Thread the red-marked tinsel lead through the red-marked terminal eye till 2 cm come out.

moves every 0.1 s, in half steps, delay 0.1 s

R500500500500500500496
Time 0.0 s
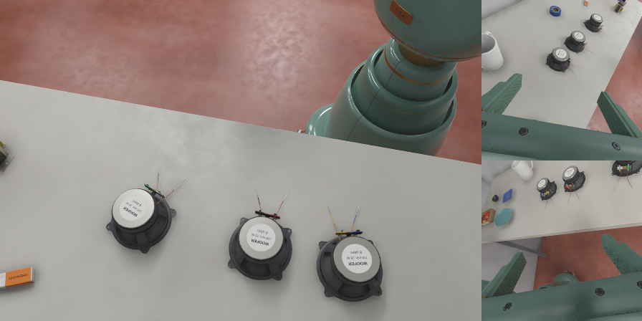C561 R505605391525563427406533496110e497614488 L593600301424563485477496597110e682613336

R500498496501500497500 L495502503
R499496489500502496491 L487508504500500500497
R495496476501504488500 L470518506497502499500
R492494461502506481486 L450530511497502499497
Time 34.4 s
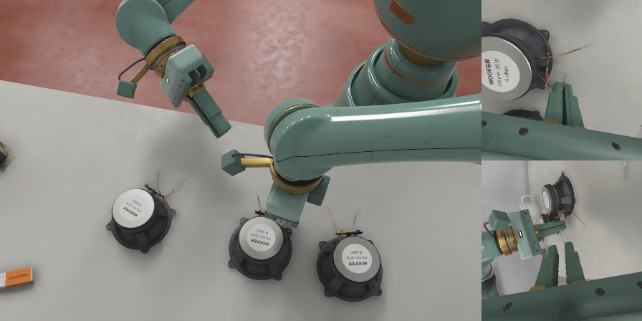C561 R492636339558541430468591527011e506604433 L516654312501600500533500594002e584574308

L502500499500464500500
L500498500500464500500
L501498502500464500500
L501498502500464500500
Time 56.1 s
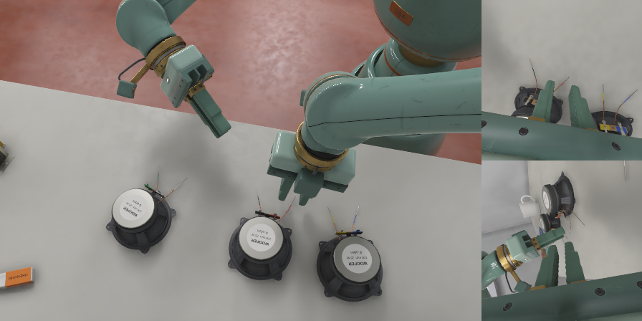C561 R492636339558541430468591527011e506606433 L518651317485599493596513475023e589562307

L501502506497532484500
L502500504498526486500
L501500502497518490500
L501500502
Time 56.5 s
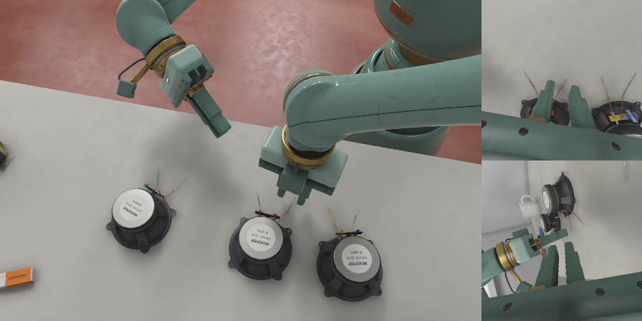C561 R492636339558541430468591527011e506606433 L517652318495600492589501455023e583562310

L501500502499502498500
hold
hold
L499506498504504498497
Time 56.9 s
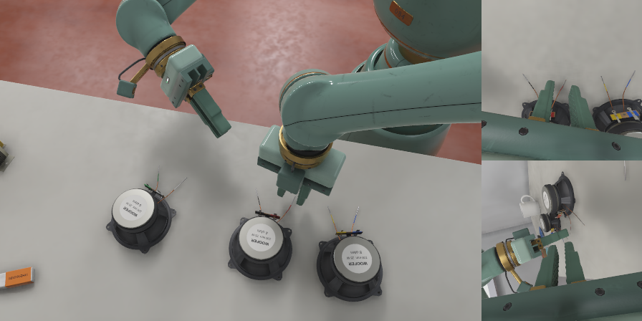C561 R492636339558541430468591527011e506606433 L518652318496600492588500453023e582562311

L499512494509508496496
L498518492511510495500
L498520492511510495497
L498518492511510495500
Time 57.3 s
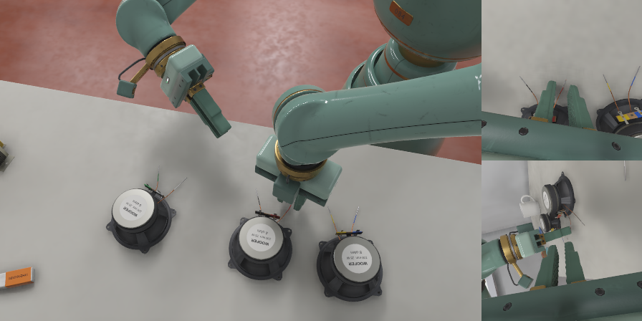C561 R492636339558541430468591527011e506606433 L517655317499600498585500448016e581565311

L499514494507508497497
L501510497504504498500
L500506500
hold
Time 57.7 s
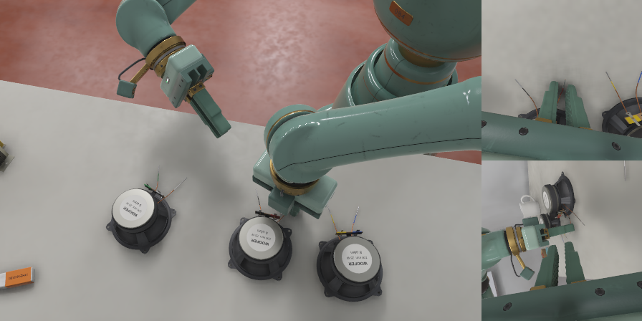C561 R492636339558541430468591527011e506606433 L517659315502600503583500444013e580569311

hold
L503500501500500500497
hold
L503500501500500500497
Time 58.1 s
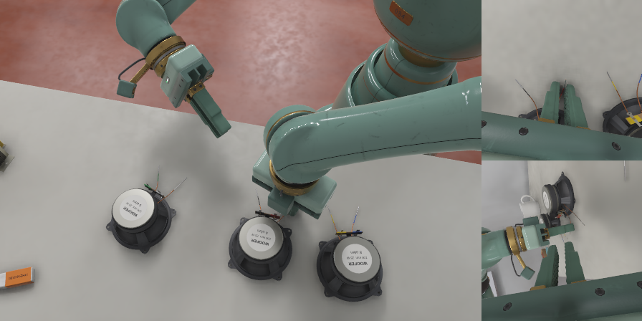C561 R492636339558541430468591527011e506606433 L517659315502600503583500444009e580569311

hold
L500500500500500500497
hold
hold
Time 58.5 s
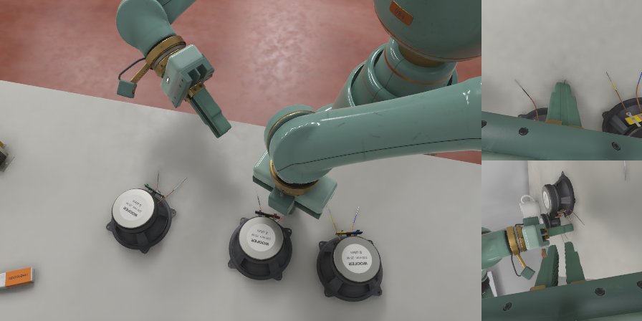C561 R492635339558541430468591527011e506606433 L517659315502600503583500444000e580569311

hold
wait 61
L503496501496504506500
L504492500493508512500
L505486497488512521500
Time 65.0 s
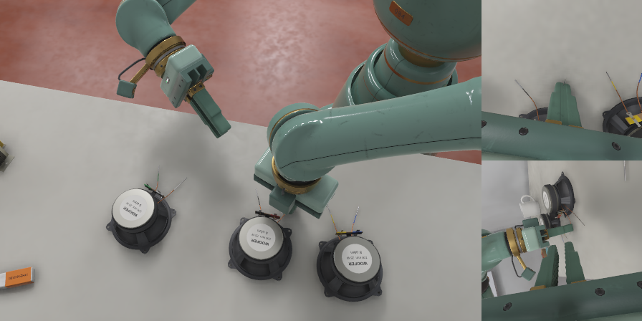C561 R492636339558541430468591527011e506606433 L517658315499600501581502442000e581569311

L505484496485514525500
L505482496485514525500e544486476
L503484496484510526500e544498476
L500484496482506527500e540496481
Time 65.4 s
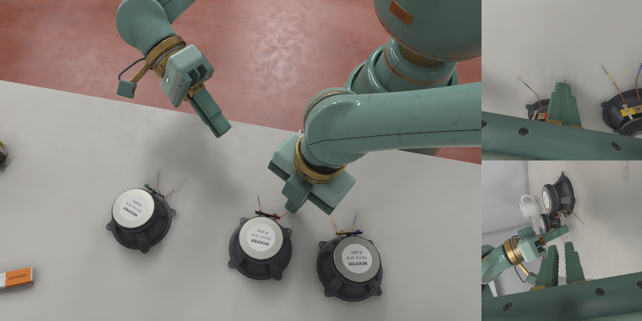C561 R492636340558541430468591527011e506606433 L518655315481598492574509434000e589565306

L497482495479504526500e531502485
L496482495476500525500e522508490
L495484494473496522500e511504495
L495484494476494518500
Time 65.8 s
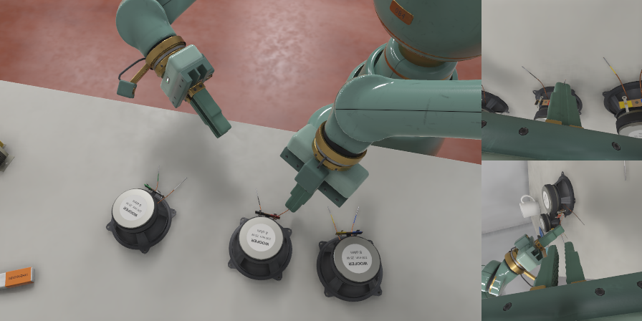C561 R492636339558541430468591527011e506605433 L517651314463590477571512431000e596565303

L496488495481494511500
L496494497489496505500
hold
hold
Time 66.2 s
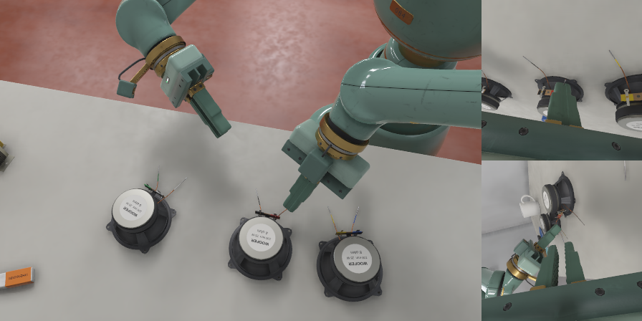C561 R492636339558541430468591527011e506605433 L516649313457584466573509432000e595565303

hold
hold
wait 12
L502498499496506497500
L502498499494512496500
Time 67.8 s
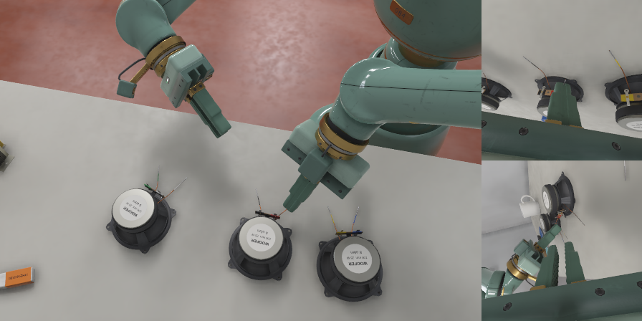C561 R492636339558541430468591527011e506605433 L516650313458584465572508431000e594565303

L503498501493514495500
L504498500493512495500
L503498501496508497500
L500500500499504498520
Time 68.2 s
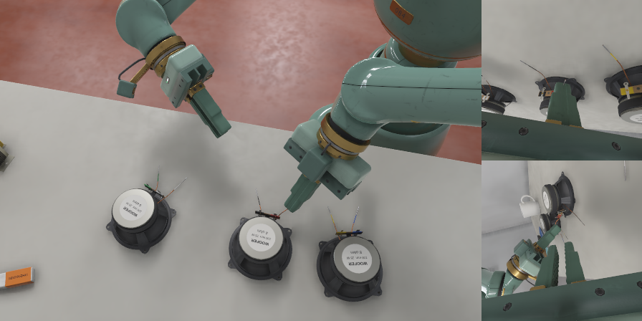C561 R492636339558541430468591527011e506605433 L517649313457584465566502425000e594564304

L500500500500500500500
hold
hold
hold
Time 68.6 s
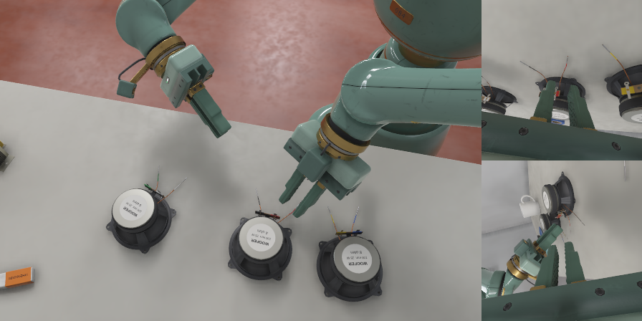C561 R492636339558541430468591527011e506605433 L517649313457584466565502424020e594564304

L502500504505496496500
L503504505511492490500
L503508507516488483500
L504510509521486479500
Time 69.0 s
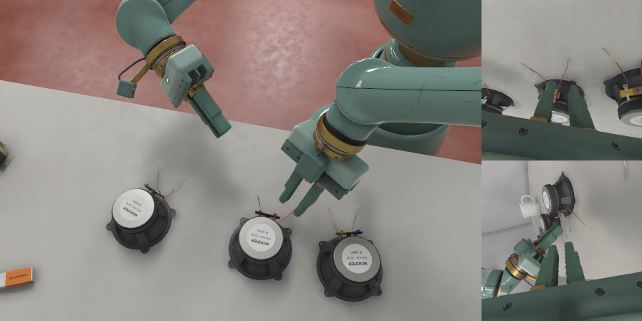C561 R492636339558541430468591527011e506605433 L517650313463587468569503427020e593564304

L504510509524484477500
L504510509524484477500
L504508513524484477500
L502506513523484478500
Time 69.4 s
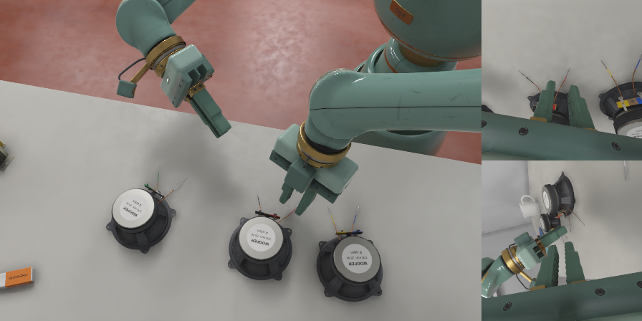C561 R492636339558541430468591527011e506605433 L518653315482597481577502437020e589565306

L503506510518486482500
L503504507514490487500
hold
L501500502502498499500
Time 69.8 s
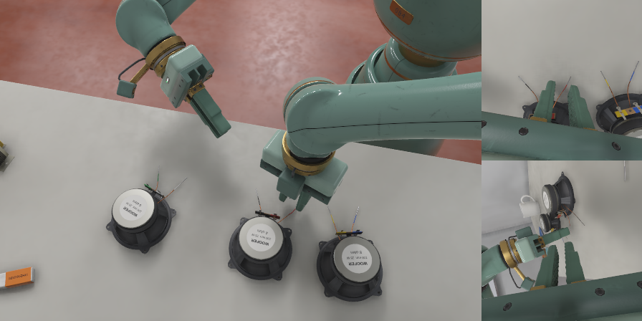C561 R492636339558541430468591527011e506605433 L518654316495600492583500444020e585567308

hold
L502500499500500500500
hold
hold
L500504496500506500497
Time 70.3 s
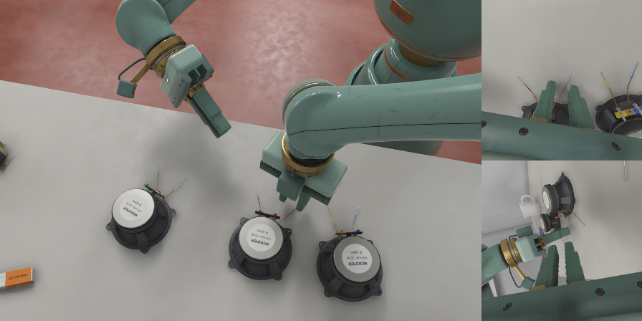C561 R492636339558541430468591527011e506605433 L518654316495600493583500445020e585567308

L500508491500512500493
L501512488500516500500
L500514487500518500500
L500512491500514500500
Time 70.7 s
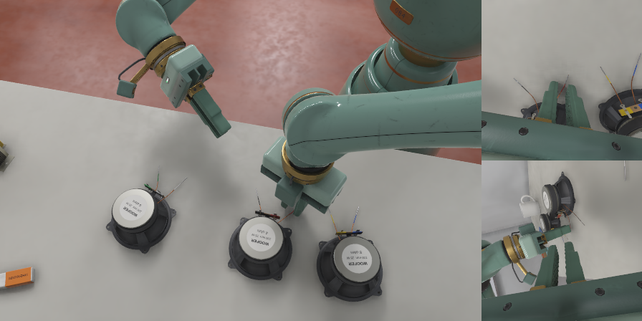C561 R492636339558541430468591527011e506605433 L518657314495600493578500437013e585568308

L500508496
L502504499
L501502502
hold
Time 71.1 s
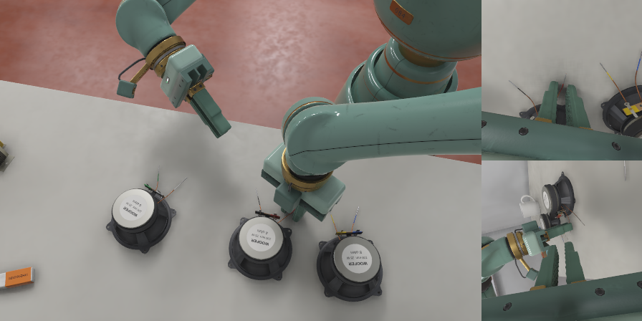C561 R492636339558541430468591527011e506605433 L518658313495600494575500434013e585570308

hold
L500498500500500500493
hold
hold
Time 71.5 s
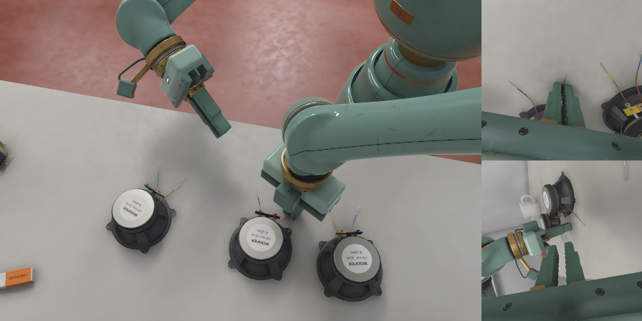C561 R492636339558541430468591527011e506605433 L518658313495600494575500434002e585570308

hold
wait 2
L502498499500492500500
L502496499502482499500
L500496500504472498500
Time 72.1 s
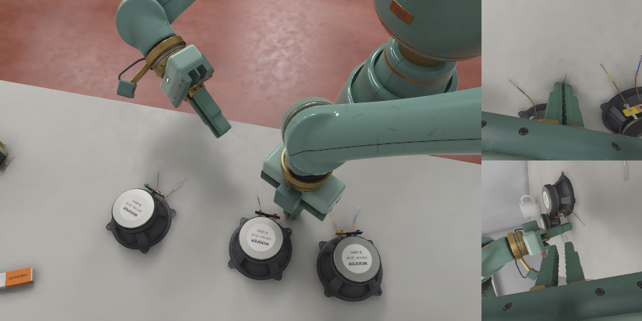C561 R492636339558541430468591527011e506605433 L518658313495600494578500437002e585570308

L500496500505466497500
L501494502505466497500
L502494499504466498500
L502494499504466498500
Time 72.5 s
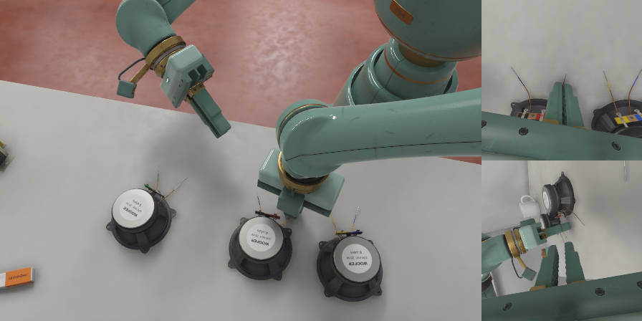C561 R492636339558541430468591527011e506605433 L518657313498600497591501458002e584571309

L502496499504464498500
L503496501504466498500
L503496501504466498500
L502496499502464499500
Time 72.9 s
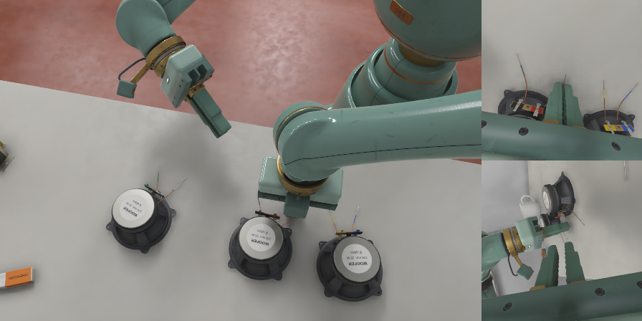C561 R492636339558541430468591527011e506605433 L518657313500600499599500483002e584571309

L502496499502464499500
L503496501502466499500
L503496501500466500500
L503496501500466500500
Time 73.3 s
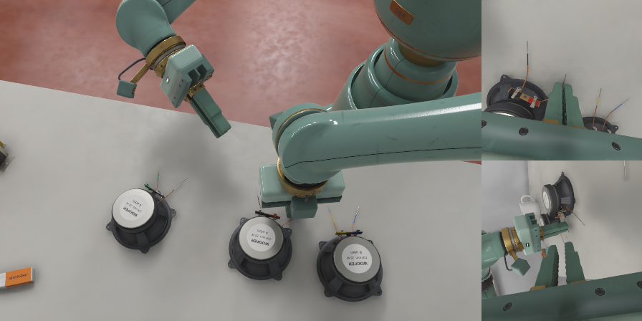C561 R492636339558541430468591527011e506605433 L518656313500600500599500510002e585571308

L503496501500466500500
L503498501500464500500
L504498500500464500500
L504498498499466498500
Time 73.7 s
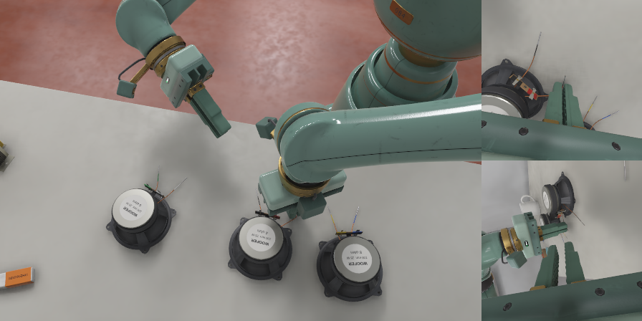C561 R492636339558541430468591527011e506605433 L519656313499600500593500536002e585571308

L504498498499466498500
L503498501500464500500
L503498501500466500500
L503496501502466499500
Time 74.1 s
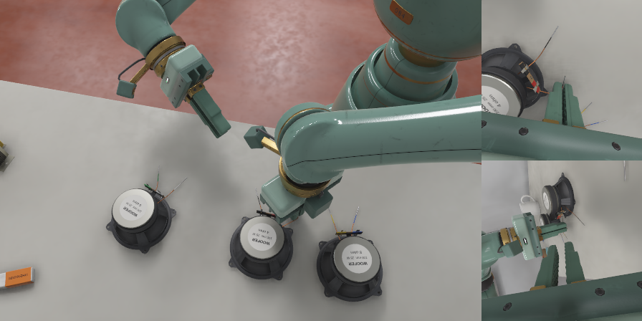C561 R492636339558541430468591527011e506605433 L519655312500600500580501560003e586572308

L503496501502464499500
L502498499499464498500
L502496499499466498500
L501496502500466500500
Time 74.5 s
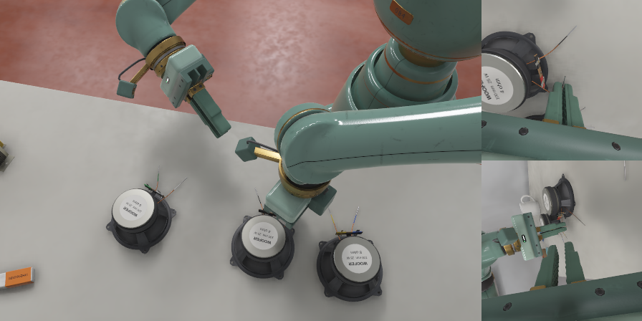C561 R492636339558541430468591527011e506605433 L519655312500600500562500579002e586572307

L501496502500464500500
L500496500500464500500
L498496501500466500500
L498496501500466500500
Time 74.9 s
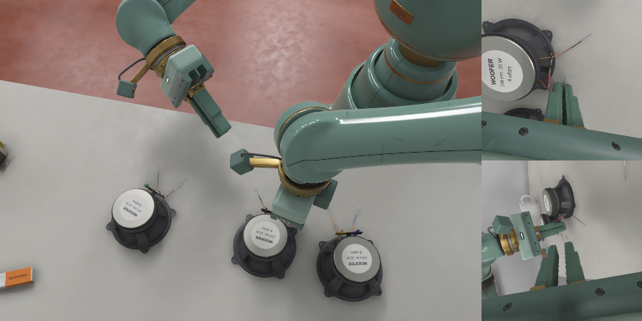C561 R492636339558541430468591527011e506605433 L519654312500600500539500592002e586572307

L496496502499464498500
L497496504499464498500
L497498504500466500500
L499498503500466500500
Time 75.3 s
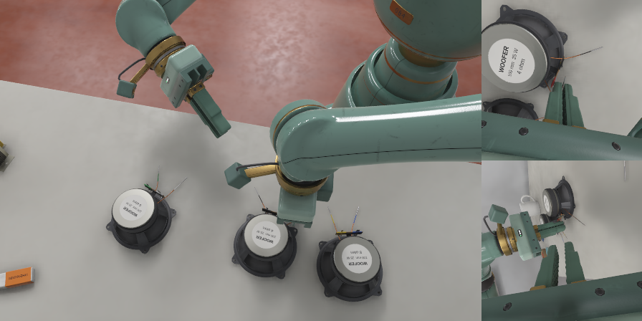C561 R492636339558541430468591527011e506605433 L518654312500600500513500599002e585573308

R504498498 L499498503502466499500
R509502496 L499498503502466499500
R515506490 L499498503500464500500
R526510481 L497498504500464500500
